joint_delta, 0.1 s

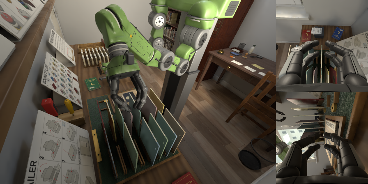R joints 9 -7 54 30 119 -119 116, 491 -18 81, 0 99 -17, -1 -17 -99, 8, tips 18 -12 145, 18 12 146, -18 13 146, -18 -13 146. L joints 14 30 76 26 76 147 -98, 556 483 414, 0 67 -74, 100 -1 0, 14, tips 18 15 146, 18 -15 147, -18 -15 147, -18 15 147. Torso joints 722. Base. Camera 655 717 695, -33 -67 -66, -91 40 5

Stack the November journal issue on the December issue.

R507448547540553475486504t500499501i500502501m500502501r500498501 L500499501500500500499500t500500500r500500500 B500500500
